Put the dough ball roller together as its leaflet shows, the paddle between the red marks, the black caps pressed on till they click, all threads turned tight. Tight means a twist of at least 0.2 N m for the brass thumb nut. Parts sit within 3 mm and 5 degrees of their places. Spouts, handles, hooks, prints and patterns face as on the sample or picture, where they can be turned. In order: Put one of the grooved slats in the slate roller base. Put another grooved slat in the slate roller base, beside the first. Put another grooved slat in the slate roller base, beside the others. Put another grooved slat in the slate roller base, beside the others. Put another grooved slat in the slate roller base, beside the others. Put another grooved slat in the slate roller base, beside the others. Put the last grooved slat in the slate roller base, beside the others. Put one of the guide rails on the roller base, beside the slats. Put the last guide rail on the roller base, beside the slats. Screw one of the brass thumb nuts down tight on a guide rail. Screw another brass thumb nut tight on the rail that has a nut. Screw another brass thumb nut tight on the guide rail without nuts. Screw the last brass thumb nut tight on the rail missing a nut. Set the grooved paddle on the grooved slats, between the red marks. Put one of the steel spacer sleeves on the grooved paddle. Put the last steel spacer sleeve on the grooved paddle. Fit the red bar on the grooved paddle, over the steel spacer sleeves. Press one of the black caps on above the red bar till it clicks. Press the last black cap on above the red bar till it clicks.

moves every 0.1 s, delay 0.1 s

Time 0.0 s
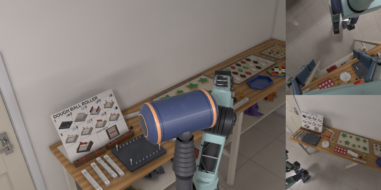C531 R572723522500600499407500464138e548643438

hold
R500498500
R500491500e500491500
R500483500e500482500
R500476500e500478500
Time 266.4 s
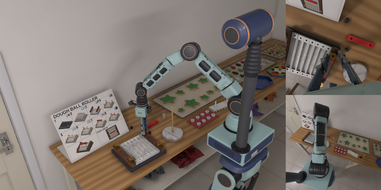C531 R485783609500600500529500596037e551655604

hold
hold
R500500500500500500476
hold
hold
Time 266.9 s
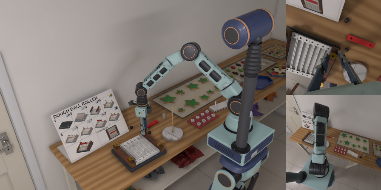C531 R485783609500600500529500596034e551655604

hold
hold
hold
R500500500500508500500
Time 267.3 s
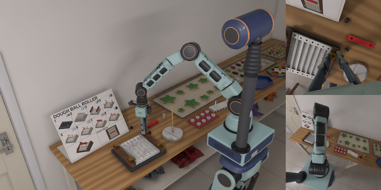C531 R484783608500600500529500596026e551655604

R500500500500521500500
R500500500500535500500
R500500500500547500500
R500500500500554500500
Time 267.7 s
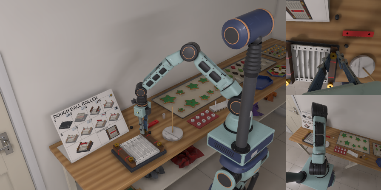C531 R485783609500600500563500578026e550655601

R500500500500556501500
R500500500500556501500
R500500500499556500500
R500500500499556500500
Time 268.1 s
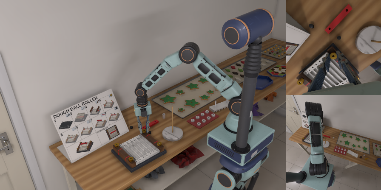C531 R485783609500600500600500506026e548653594

R500500500500556500500e493499479
R500500500500556500500
R500500500500556500500
R500500500500556500500
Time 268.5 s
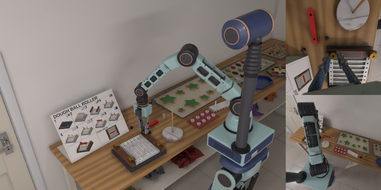C531 R485783609500600500571500430026e545653587

R499500500499556500500
R499500500499556500500e492503480
R499500500499557500500
R499500500500556500500
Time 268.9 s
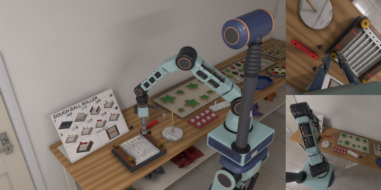C531 R485783609500600500496500400025e542654579

R499500500500556500500
R499500500500556500500
R499500500499557500500
R499500500499556500500e493507480
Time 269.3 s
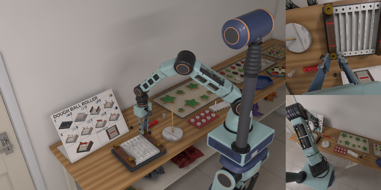C531 R485783609500600500422500437025e540656571

R499500500500556500500
R499500500500555500500
R499500500500556500500
R499500500500556500500
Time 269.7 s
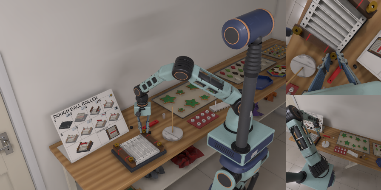C531 R485783609500600500401500515025e536659563

R499500500500556500500e494511481
R499500500500555500500
R499501500500556500500
R499501500500557500500
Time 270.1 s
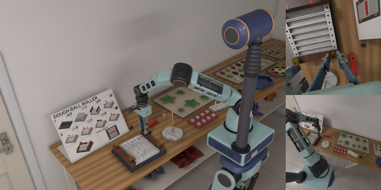C531 R485783609500600500445500584025e534664556

R499501500500557500500e494514484
R499501500500556500500
R499501500500556500500
R499501500499551500500e496513488
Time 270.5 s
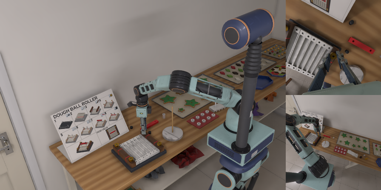C531 R485783609501600500526500596025e531669550

R499501500499542500500
R499501500500529500500
R499501500500513500500
hold
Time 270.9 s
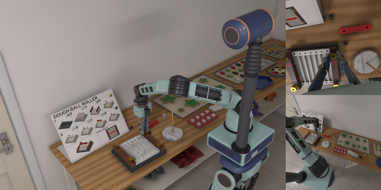C531 R485783610500600500572500569025e530674546

hold
R499501500500500500512
hold
hold
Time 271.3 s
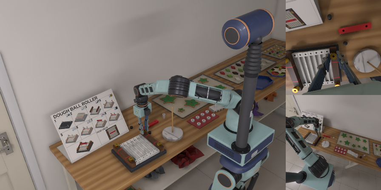C531 R484783610500600500573500568030e530674546

R502501500500499500500
R502500500500497500500
R501500500500486500500
R501500500500472500500
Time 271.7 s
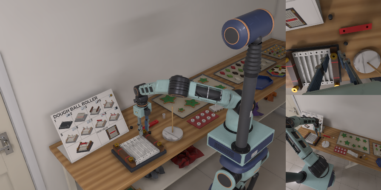C531 R485783609500600500570500571038e530674546

R500500500500458500500
R500500500501449500500e504489509
R500500500501445500500
R500500500500443500500
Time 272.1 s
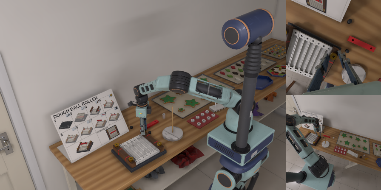C531 R485783609500600500512500599038e531670549

R500499501500444500500e505488514
R500499500501444500500
R500500499501445500500
R500500500500444500500
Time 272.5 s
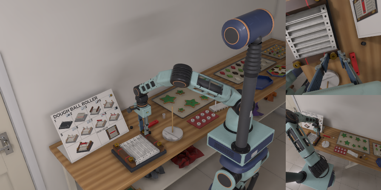C531 R485783609500600501434500575038e534664555

R500500501500444500500
R500499500500444500500e506490516
R500500500500444500500
R500500500500444500500
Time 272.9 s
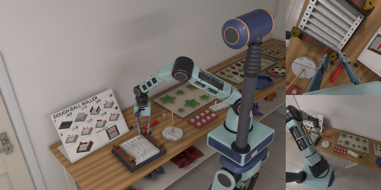C531 R485783609500600500400500501038e536659563

R500500501501444500500
R500499500501445500500
R501500500500444500500e507494516
R501500500500444500500
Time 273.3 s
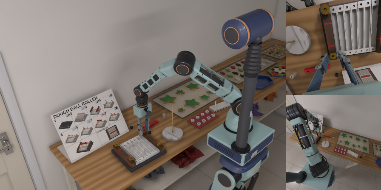C531 R485783609500600501432500426038e539656570

R500500500500444500500
R500500500500444500500
R500500501501443500500
R500500500501444500500
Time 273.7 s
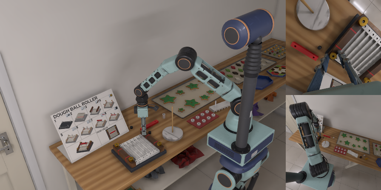C531 R485783609500600500510500400038e542654578

R500500499500444500500
R500500500500444500500e506500516
R500500501501445500500
R500500500501445500500
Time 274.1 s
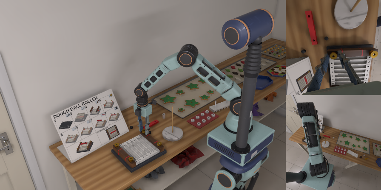C531 R485783609500600500581500441038e545653586

R500500500500444500500
R500500500500444499500
R500500500501444499500
R501500500500444500500
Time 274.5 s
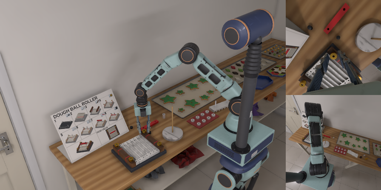C531 R484783609500600500598500521038e548654594

R501500500500444500500e506502517
R500500500500446500500
R500500499500453500500
R500501501500464500500
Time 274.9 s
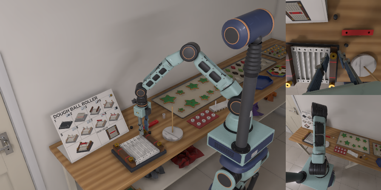C531 R484783608500600500552500585038e550655601

R501501501500480500500
R500500500500493500500
hold
hold
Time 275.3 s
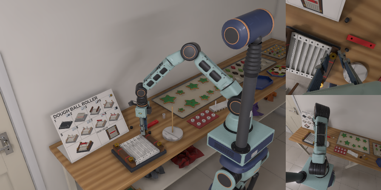C531 R485783609500600500528500596038e552656605

R500500500500501500476
hold
hold
hold
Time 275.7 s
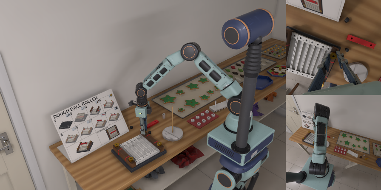C531 R484783608500600500529500596026e552656604

hold
hold
R500500500500502500500
R500500500500514500500
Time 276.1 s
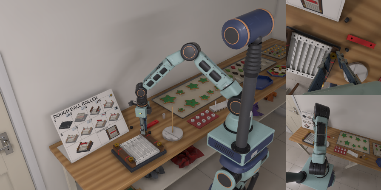C531 R484783608500600500530500596026e551656604

R500500500500528500500
R500500500500541500500
R500500500500551500500
R500500500500555500500
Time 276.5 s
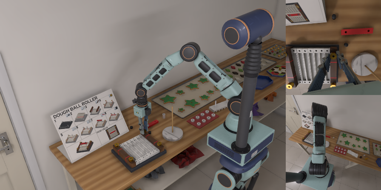C531 R485783609500600500570500571025e550655601

R500500500500556500500
R500500500500556500500
R500500500500555500500
R500500500499556500500
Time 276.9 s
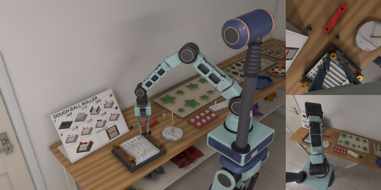C531 R485783609500600500600500495025e548654594

R500500500499556500500
R500500500500556500500e493500479
R500500500500556500500
R500500500500556500500
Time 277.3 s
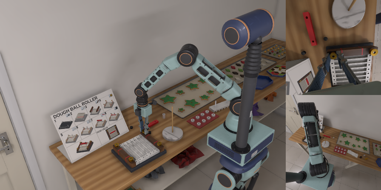C531 R485783609500600499563500423025e545653587

R500500500500556500500
R499500500500556500500
R499500500499555500500e492504479
R499500500499556500500
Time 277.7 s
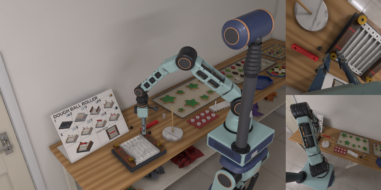C531 R485783609500600500485500401025e543654579

R499500500500557500500
R499499500500556500500
R499500500499556500500
R499500500499555500500
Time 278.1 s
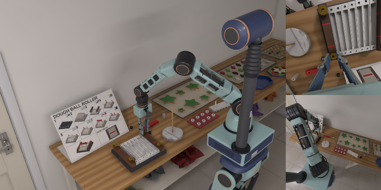C531 R485783609500600500416500446025e539656570

R499500500500556500500
R499500500500556500500e493508480
R499500500500556501500
R499500500500556501500
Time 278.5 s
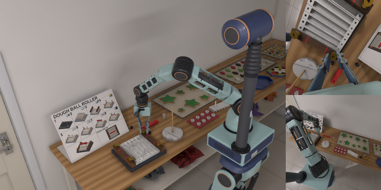C531 R485783609500600500403500526025e536659563

R499500500500556500500
R499500500500556500500e494513482
R500500500500556500500
R500500500500556500500
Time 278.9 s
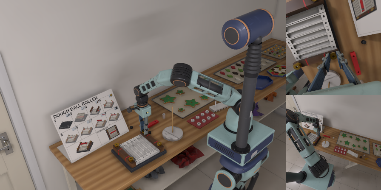C531 R485784609500600500455500589025e534664556

R500500500499556500500
R500500500499556500500e494515485
R500500500499555500500
R500500500500546500500
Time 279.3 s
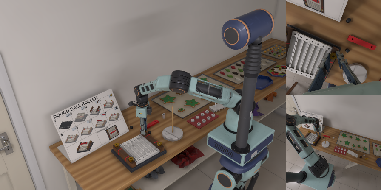C531 R485784610500600500536500593025e531669550

R500500500500536499500
R500500499500520499500
R500500499500507500500
hold
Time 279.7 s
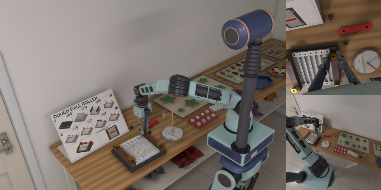C531 R485784610500600500572500569024e530673547

hold
R500500499500500500513
hold
hold
hold
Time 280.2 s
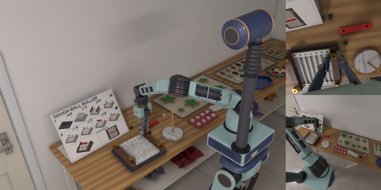C531 R485783609500600500573500569032e530673546

hold
hold
R500500501500492500500
R500500501500478500500
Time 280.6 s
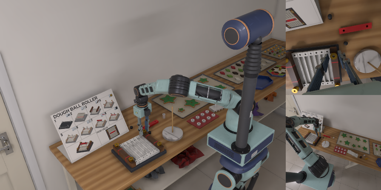C531 R485784609500600500572500570037e530673546

R500500500500463500500e502492507
R501500500500451500500
R500500500501444500500
R500499500501441500500
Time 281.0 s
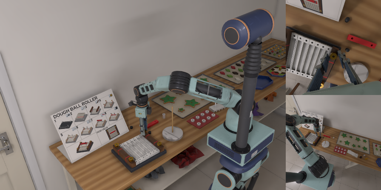C531 R485784609500600500520500598037e531670550

R500499500501441500500e506488513
R500500500500441500500
R500500500500441500500
R500499501500442500500
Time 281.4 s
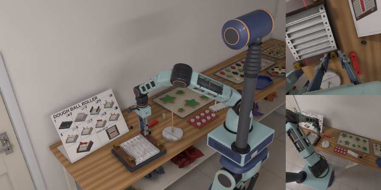C531 R485784609500600500436500577037e534664556

R500500500501442500500e506489516
R500500500500441500500
R500500500500441500500
R500499500500441500500e507492517
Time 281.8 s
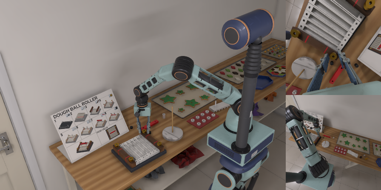C531 R485784609500600500400500501037e536659563

R500499499501441500500
R500500500501442500500
R500500501500441500500
R500500501500442500500
